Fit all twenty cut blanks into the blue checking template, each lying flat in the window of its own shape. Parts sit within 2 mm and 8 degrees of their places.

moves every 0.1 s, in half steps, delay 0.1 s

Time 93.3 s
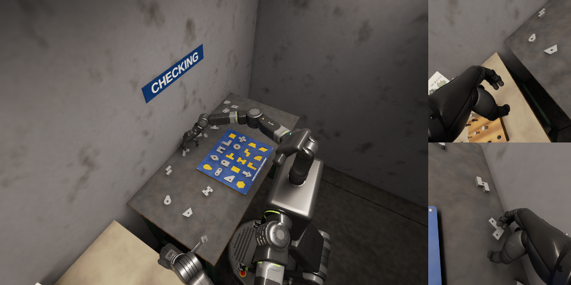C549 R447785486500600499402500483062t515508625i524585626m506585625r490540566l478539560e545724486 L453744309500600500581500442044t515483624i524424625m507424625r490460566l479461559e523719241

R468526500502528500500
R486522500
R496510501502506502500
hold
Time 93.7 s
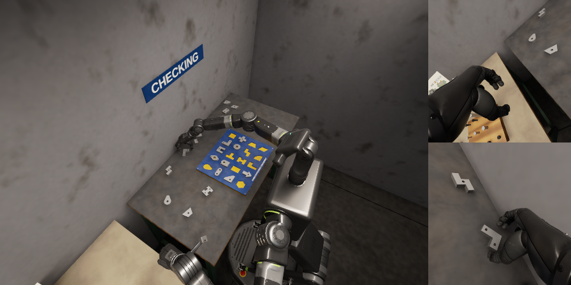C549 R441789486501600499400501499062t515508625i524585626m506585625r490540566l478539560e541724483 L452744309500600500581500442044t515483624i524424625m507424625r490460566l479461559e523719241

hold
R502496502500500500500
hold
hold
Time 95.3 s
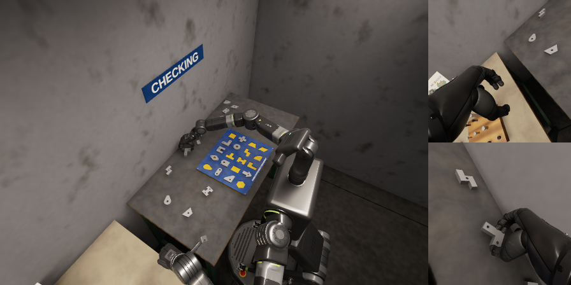C549 R448789485500600501400500495034t516522624i523571625m506571625r490540562l479539556e548722488 L452744309500600500581500441044t515483624i524424625m507424625r490460566l479461559e523719240

R628472467498466500500r500500497l500500498e612480564
R634474466498462500500t502531490i498484496m499485495r500500497l500500498e614486554
R634480464500462500500t502529491i498485496l500500498e613486544
R634482464498462500500t502527492i498486497m499487496r500501498l500501498e614486536
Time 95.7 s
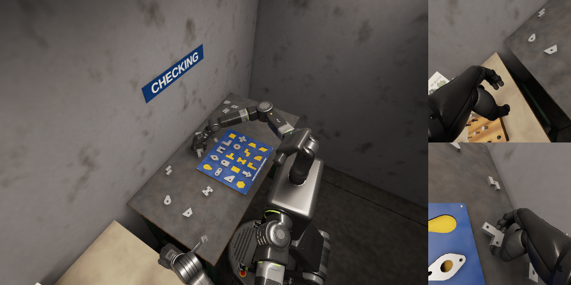C549 R469785479500600500403500475034t516521624i524570625m507570625r490540559l479540554e564719497 L453744309500600500581500441044t515483624i524424625m507424625r490460566l479461559e523718240

R634482462498462500500t502526492r500501498
R634482464498462498500t502525493l500501499
R634482464500462498500t502524493i499487496m499488496r500501499l500501499
R634486464498464498500i499487497
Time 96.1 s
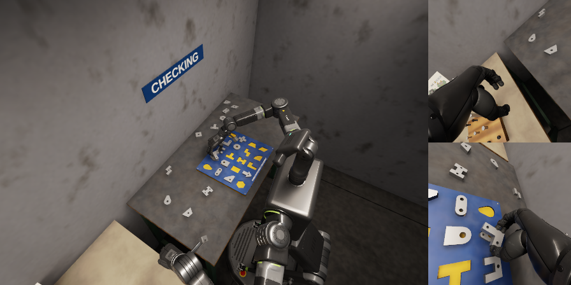C549 R495782471500600500412500452034t515521624i523570626m507570625r490541557l479541552e586717502 L453743309500600500581500442044t515483624i524424625m507424625r490460566l479461559e523719241

R636488464498462498500t501523494i499488497r499502499l500501499
R634490464498462500500
R632498463498462500500
R630506465498464498500
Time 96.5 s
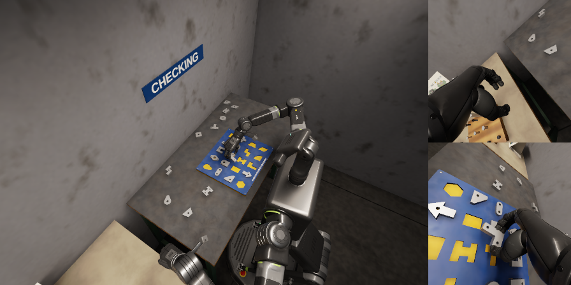C549 R520780463499600500426500432034t515521624i524570625m506570625r490542556l478542551e607716501 L453743309500600500581500441044t515483624i524424625m507424625r490460566l479461559e523719241

R621514468498466498500
R605518472500470498500t502524494i499487497
R575524480500478498500t502525493
R548528486498484498500
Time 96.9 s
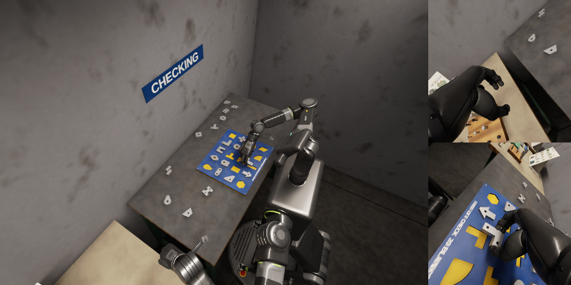C549 R542783457499600500442500418034t515521624i524570625m506570625r490543556l478542551e625714496 L453743309500600500581500441044t515483624i524424625m507424625r490460566l479461559e523719241

R523526495
R506518499
R500508502
hold
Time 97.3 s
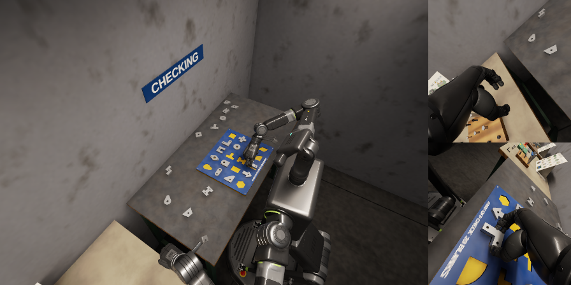C549 R547787455500600499446500416034t515521624i524570625m506570625r490543556l478542551e627713494 L453743309500600500581500442044t515483624i524424625m507424625r490460566l479461559e523719241

hold
hold
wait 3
R494500501
hold
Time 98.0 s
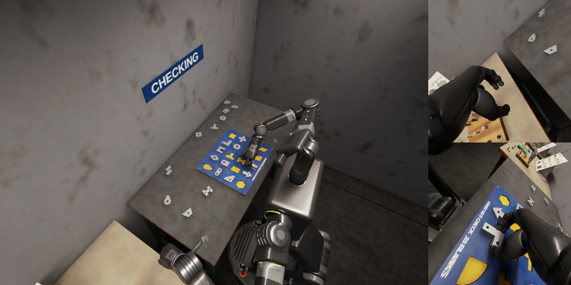C549 R547787455500600500446500416034t515521624i524570625m506570625r490543556l478542551e627713494 L453743309500600500581500442044t515483624i524424625m507424625r490460566l479461559e523719241

hold
hold
R496504499498500498500
R494510499497500496500
R494514499497500496500
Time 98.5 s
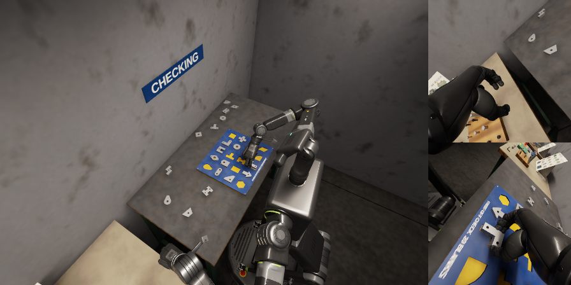C549 R546788455501600499446500416034t515521624i524570625m506570625r490543556l478542551e626714495 L453743309500600500581500442044t515483624i524424625m507424625r490460566l479461559e523719241

R498512502
hold
hold
hold
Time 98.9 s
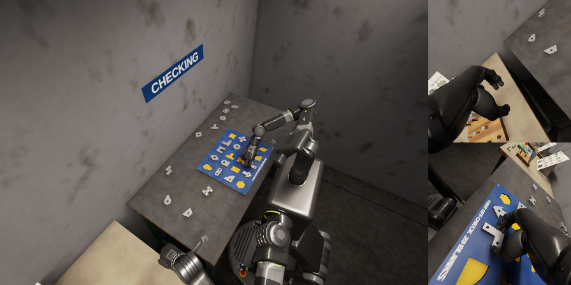C549 R546790455502600498446499416034t515521624i524570625m506570625r490543556l478542551e625714496 L453743309500600500581500442044t515483624i524424625m507424625r490460566l479461559e523719241

hold
R498502502t502519496i498490498m500491498
Rt501507499i499497499m500497499
R498500502t500499500i500501500m500501500
R498496502t500499500i501501500
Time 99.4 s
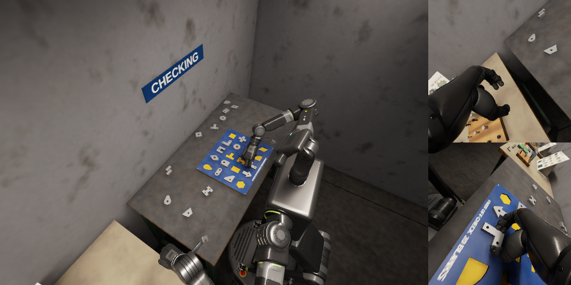C549 R546790455502600498446499416035t515520624i523571626m506570625r490543556l478542551e625714496 L453743309500600500581500442044t515483624i524424625m507424625r490460566l479461559e523719241

R498486502t500498500i501502500m500502500
R496472501500502500500t500498500i500502500m500502500
R488460511500510500500t500495500i500506500m500506500r500499501l500499501
R473458521500520498500t500491500i500511500m500511500r500497503
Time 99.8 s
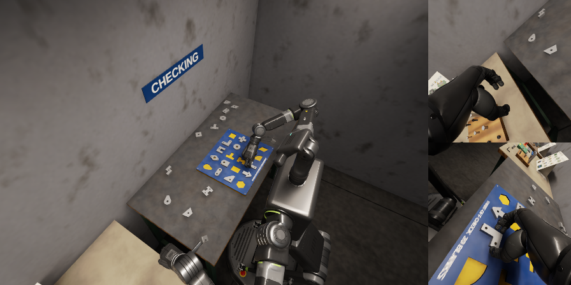C549 R546788455502600498446499416040t515518624i524573626m506573625r490543556l478542551e625714495 L453743309500600500581500442044t515483624i524424625m507424625r490460566l479461559e523719241

R448464541500540498500t500490500i500512500m500512500r500498506l501498505
R424472558502558498500t500493500m500508500r500499504l501499503
R409480573502570500500t500497500r500500503l501499506
R403484576502576500500r500500502
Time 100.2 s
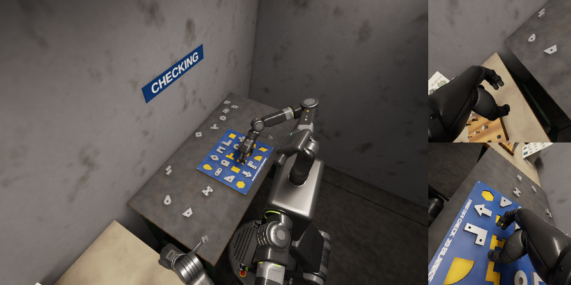C549 R538781462503600498428501431062t515508624i524585626m506585625r490540561l478540555e625714496 L453743309500600500581500442044t515483624i524424625m507424625r490460566l479461559e523719241

R403492576502576500500l500499504e453504518
R403500576504578501500r500500502l500500502e443500519
R403506578504578501500r500500502
R403508578504578501500r500500502
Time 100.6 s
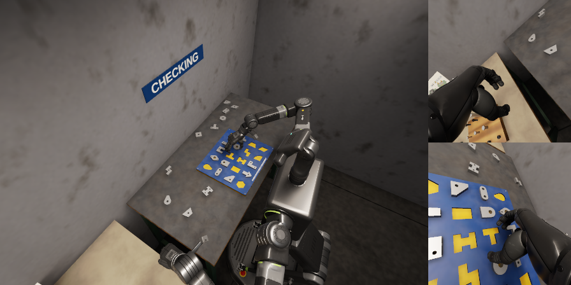C549 R518779478502600498402502480063t515508624i524586626m506586625r490540564l478539559e613715500 L453743309500600500581500442044t515483624i524424625m507424625r490460566l479461559e523719241

R403510578504578501500r500500502
R403510576504576503500
R403510576504578503500
R405510576504578501500e391516497
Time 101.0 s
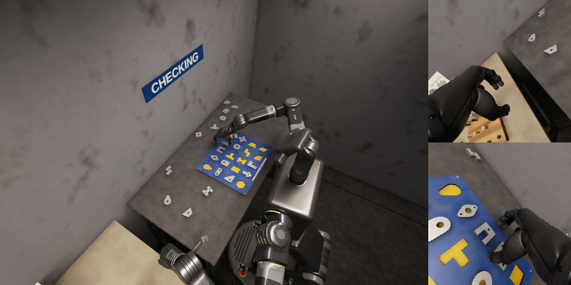C549 R499781493501600498405502531063t515508624i524586626m506586625r490540566l478539559e596717502 L453743309500600500581500442044t515483624i524424625m507424625r490460566l479461559e523719241

R405512576504578501500e382512490
R403512578504578501500
R403514578502578500500
R405514576502576500500
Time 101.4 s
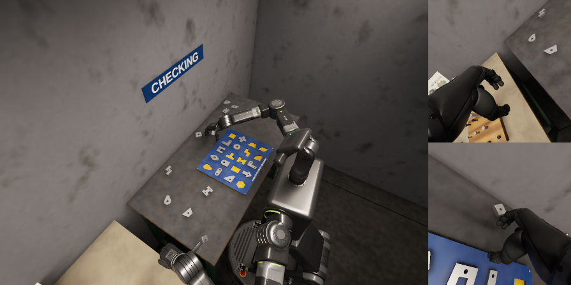C549 R484783506500600499427501569063t515508624i524586626m506586625r490540566l478539559e579719501 L453744309500600500581500442044t515483624i524424625m507424625r490460566l479461559e523719241

R414516569502570500500
R425520559504562499500
R448526543504546499500
R466528528502530500500
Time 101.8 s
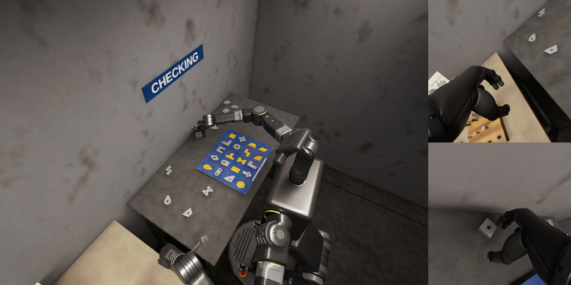C549 R465786521500600499470501595063t515508624i524586626m506586625r490540566l478539559e549724488 L452744309500600500581500442044t515483624i524424625m507424625r490460566l479461559e523719240

R486522514502514500500
hold
hold
hold
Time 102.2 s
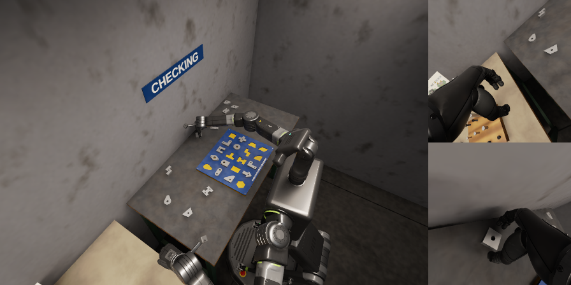C549 R462790524500600500479500598063t515508624i524586626m506586625r490540566l478539559e545726485 L452744309500600500581500441044t515483624i524424625m507424625r490460566l479461559e523719241

hold
hold
hold
R506498501
hold
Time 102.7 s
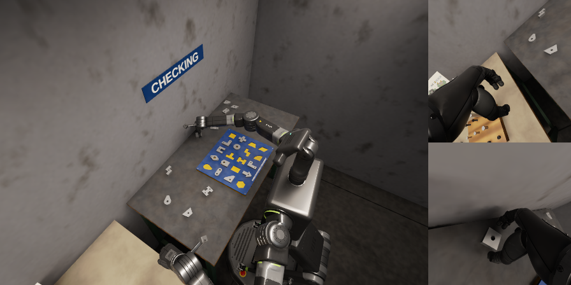C549 R462790523500600500479500598063t515508624i524586626m506586625r490540566l478539559e545726485 L452744309500600500581500442044t515483624i524424625m507424625r490460566l479461559e523719241

hold
hold
R502512500t500503500i500498500m500497500e496500497
R504524501t500508500i500492500m500492500e496504497
R504522501t500512500i500489500m500488500
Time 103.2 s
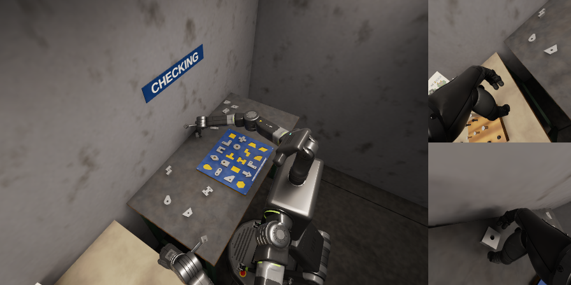C549 R463791523500600500479500598061t515509624i524585626m506584625r490540566l478539559e545726485 L453744309500600500581500442044t515483624i524424625m507424625r490460566l479461559e523719240

Rt500511500i500488500m500488500
Rt500510500i500488500m500489500
Rt500508500i500494500m500495500
Rt500503499i499497499m500498499
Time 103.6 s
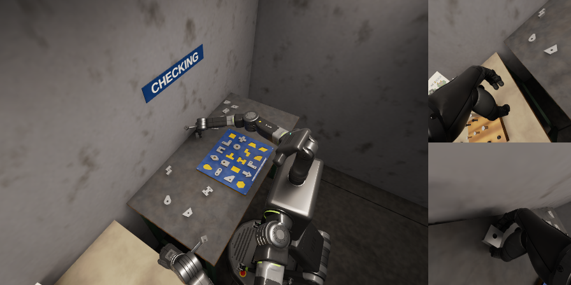C549 R463793523500600500479500598038t515519625i524572626m506572626r490540566l478539559e545727485 L453744309500600500581500442044t515483624i524424625m507424625r490460566l479461559e523719241

R504494501500502500500t501517496i498492498m500492497r500501498l501500498
R516480500500506500500t502529491i498486496m499486495r500500497
R534464499500512500500t503532490i498484496m499485495l501500497
R565460497500524502500t503533489i498481495m499482494r500500497
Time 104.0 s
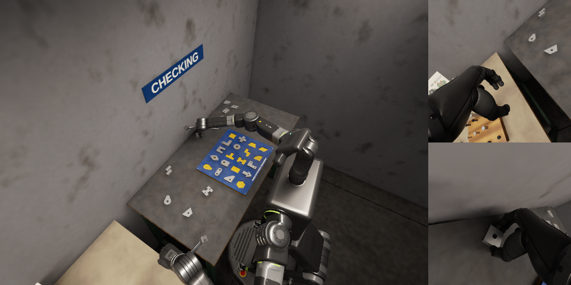C549 R465792523500600500481500598035t515521624i523572625m506572625r490540564l479540558e547725487 L452744309500600500581500442044t515483624i524424625m507424625r490460566l479461559e523719241

R594466492500534500500r500500497l501500498
R614474493500542500500t502531490i499482495m500483494l500500498
R620476492498544500500t502530491i499484496m500485495r500500497l500500498e577484541
R620480490498544500500t502527492i499485496m500486495l500500498e576484534
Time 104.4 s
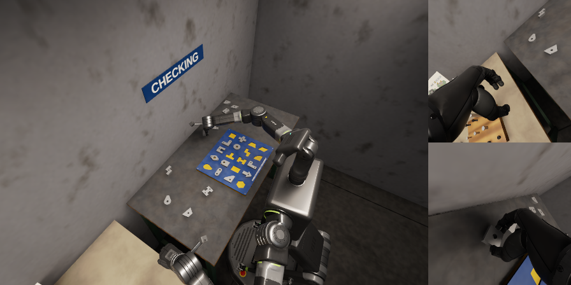C549 R482786522500600501504499600035t515521624i524571625m506571625r490540561l479540555e562723495 L453744309500600500581500441044t515483624i524424625m507424625r490460566l479461559e523719241

R620482490498544498500t502525493i498487497m500487496r500501497l500501498e575488528
R620484490500546498500t502523494i499488497m500488496l500501498e573490524
R618486492498546498500t501522494m499489496r500501498l500501498
R610494491498542500500t501521495i499489498
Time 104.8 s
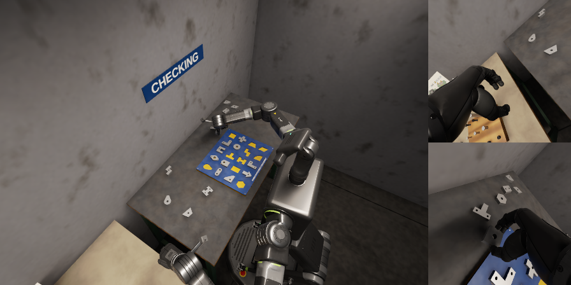C549 R502783519500600500529500596035t515521624i524571625m507571625r490541558l478540553e573721499 L453744309500600500581500441044t515483624i524424625m507424625r490460566l479461559e523719241

R596502493498536500500m499489497r500501499l500501499
R570518493500526498500l500501499
R545526496498516498500t502523494r500501499
R520526499498508498500
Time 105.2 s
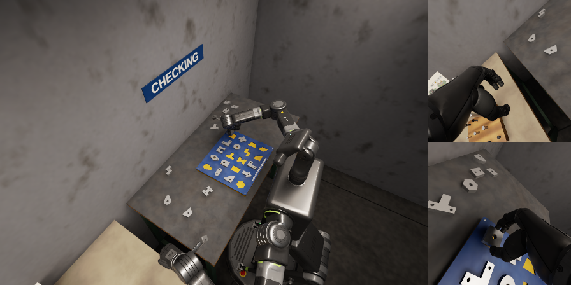C549 R521784517500600500552500586036t515520624i524571626m506571626r490542557l478542551e585722501 L453743309500600500581500442044t515483624i524424625m507424625r490460566l479461559e523719241

R508518501
R500510500m500489496r499501500
hold
hold
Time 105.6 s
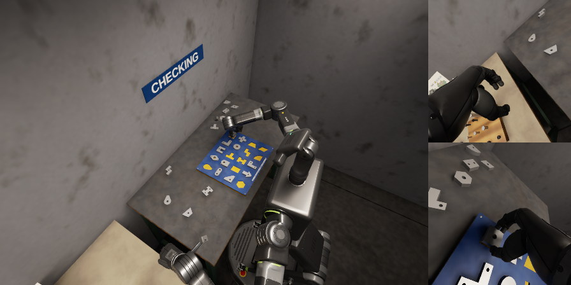C549 R523788517500600500554500584036t515520624i524571626m506571626r490542556l478542551e586722501 L453743309500600500581500442044t515483624i524424625m507424625r490460566l479461559e523719241

hold
R502502500503498504500
R502506498507498507500
R502510498507498507500
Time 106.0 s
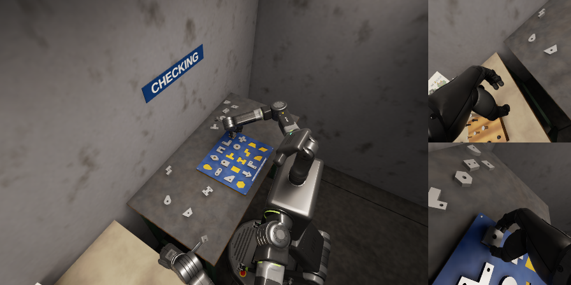C549 R523788517499600501553500585036t515520624i524571626m507571625r490543556l478542551e586723501 L453743309500600500581500442044t515483624i524424625m507424625r490460566l479461559e523719241

R500508498
R500504500
R500502500
hold
